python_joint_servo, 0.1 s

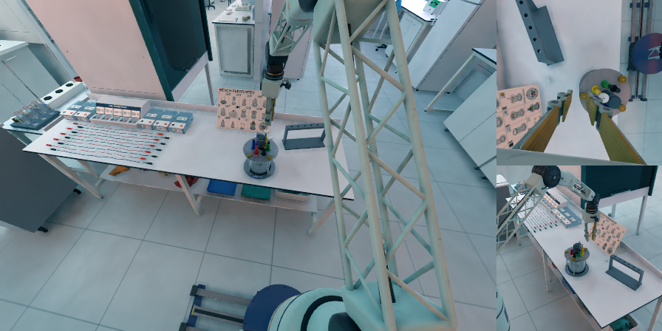R joints -16 52 78 0 51 116, 917 257 314, -1 0 -100, -99 16 1, 38. Torso joints 321. Base. Camera 55 224 945, 62 11 -78, 18 -98 0
arm.servo_j([-0.283, 0.899, 1.366, -0.003, 0.887, 2.018])
arm.gripper.move(0.038)
torso.move(0.321)
base.move(0.000, 0.000, 0.000)

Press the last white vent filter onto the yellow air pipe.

arm.servo_j([-0.268, 0.985, 1.271, -0.004, 0.883, 2.040])
arm.gripper.move(0.042)
